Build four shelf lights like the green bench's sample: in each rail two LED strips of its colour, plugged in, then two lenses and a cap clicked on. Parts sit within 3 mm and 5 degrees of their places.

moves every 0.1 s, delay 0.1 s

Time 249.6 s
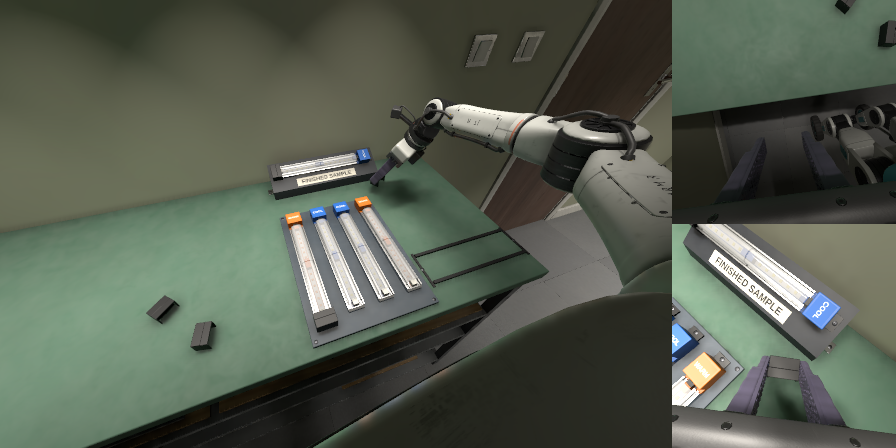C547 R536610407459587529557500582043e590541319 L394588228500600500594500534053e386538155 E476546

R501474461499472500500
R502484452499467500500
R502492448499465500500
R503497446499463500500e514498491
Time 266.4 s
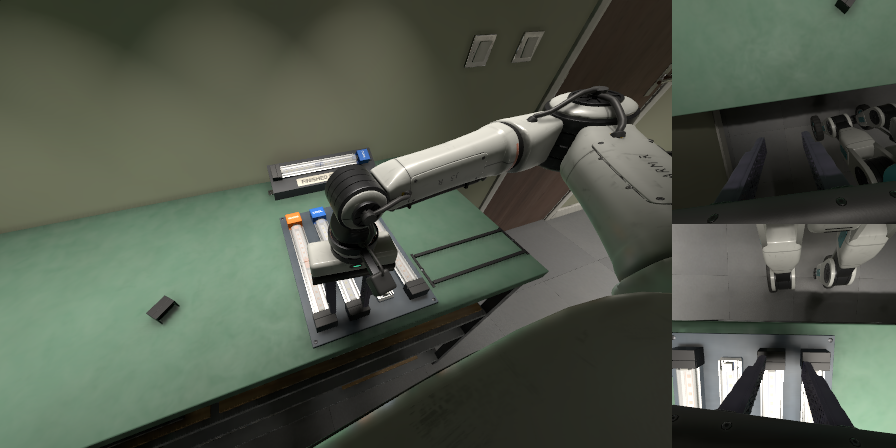C547 R508611299501600496401500484053e579533322 L393588228500600500594500534053e386538155 E476546

R447497498492535502500e461500504
R446498498493535503500e466506502 Le500503501
R445499499493536504500e470509501
R445500499493536505500e472507499
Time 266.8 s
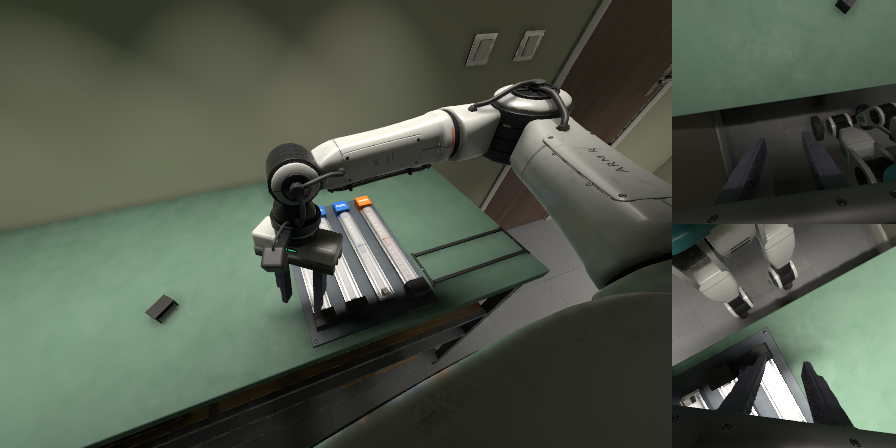C547 R485608298495599485407501536053e562533324 L394587228500600500594500534053e386538155 E476546

R445500500494536506500
R444500501495536507500
R444500502496535508500
R444499502497535508500
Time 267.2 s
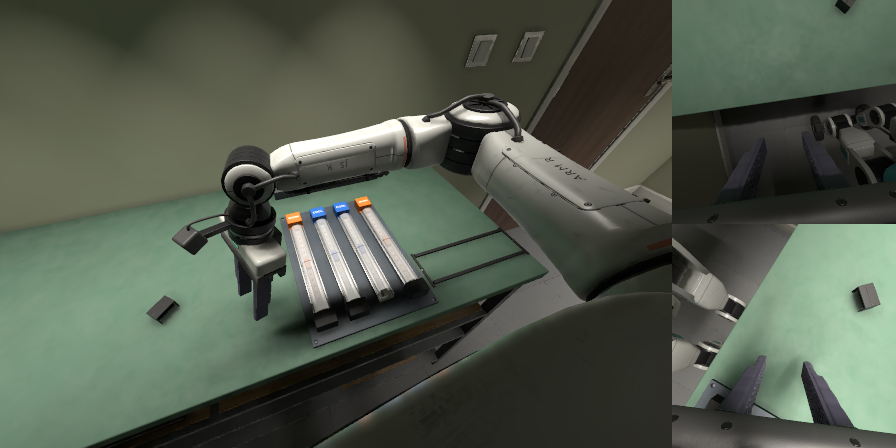C547 R461608297479596483439501579053e549537323 L394588228500600500594500534053e386538155 E476546

R444499503498536509500
R445500504499536509500
R445501505500536509500
R447501505502535509500
